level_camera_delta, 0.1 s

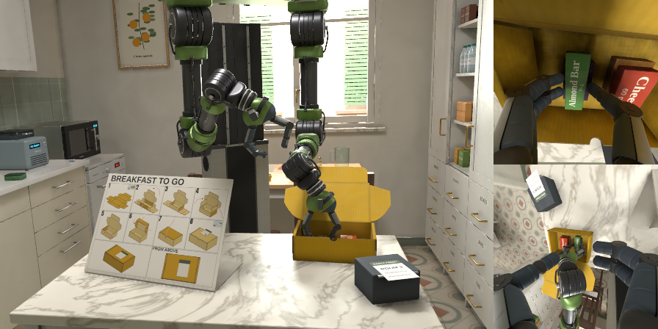R 71 184 1174, 36 93 -10, -92 37 11, 44, tips 0 -30 131, 12 31 133, -12 31 133. L 213 478 1289, -1 100 -5, 97 0 -23, 34, tips 0 26 146, 12 -26 146, -12 -25 146. Base. Camera 1381, -1 18 98, 100 4 0

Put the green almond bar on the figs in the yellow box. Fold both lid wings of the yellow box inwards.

R500500500500500500503t500497499i500500498m500501498 L500500500500500500512t500507500i500495501m500495501 B500500500
